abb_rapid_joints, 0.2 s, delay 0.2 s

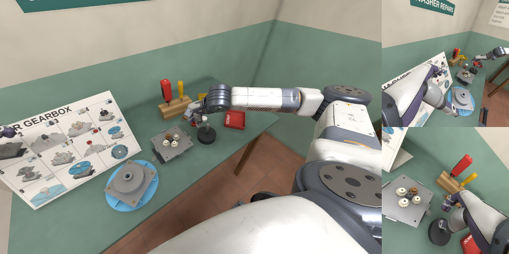R joints 69 69 -78 126 49 -66 58, 500 -261 135, 0 0 -100, 100 8 0, 26, tips 15 26 125, 23 67 126, 6 68 125, -10 41 65, -22 39 59. L joints 48 71 -28 99 127 -73 7, 478 279 328, -32 -66 -68, -87 49 -7, 96, tips 15 12 123, 21 -106 124, 4 -106 125, -13 -107 122, -28 -104 102. Torso joints 690. Base. Head -28 48. Camera 120 -37 600, 59 -31 -74, -47 -88 0
T_ROB_R: MoveAbsJ [69.0,69.4,-78.1,125.6,48.5,-66.0,58.4], vmax, fine, tool0;
T_ROB_R: g_MoveTo 26.4;
T_ROB_R: Set_thumb [15.1,26.1,124.6];
T_ROB_R: Set_index [23.5,67.4,125.7];
T_ROB_R: Set_middle [6.5,67.6,125.3];
T_ROB_R: Set_ring [-10.1,40.5,65.4];
T_ROB_R: Set_little [-21.8,39.5,58.5];
T_ROB_L: MoveAbsJ [47.7,71.4,-28.2,98.9,126.9,-73.4,6.8], vmax, fine, tool0;
T_ROB_L: g_MoveTo 96.0;
T_ROB_L: Set_thumb [15.1,12.1,123.0];
T_ROB_L: Set_index [21.1,-105.7,124.2];
T_ROB_L: Set_middle [4.0,-106.2,125.3];
T_ROB_L: Set_ring [-12.6,-106.9,121.6];
T_ROB_L: Set_little [-28.2,-104.4,102.2];
Set_torso [689.9];
Set_base [0.0,0.0,0.0];
Set_head [-28.0,48.1];

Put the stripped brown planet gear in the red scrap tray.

T_ROB_R: MoveAbsJ [70.0,60.9,-78.5,122.2,54.3,-61.4,43.4], vmax, fine, tool0;
T_ROB_R: Set_thumb [15.0,26.3,124.6];
T_ROB_R: Set_index [23.6,67.8,125.7];
T_ROB_R: Set_middle [6.5,67.5,125.3];
T_ROB_R: Set_ring [-10.1,40.5,66.3];
T_ROB_R: Set_little [-20.9,39.5,59.1];
T_ROB_L: MoveAbsJ [47.6,71.5,-28.2,99.0,127.0,-73.4,6.7], vmax, fine, tool0;
T_ROB_L: Set_thumb [15.2,12.2,123.3];
Set_base [0.0,0.1,0.0];
Set_head [-27.9,48.1];
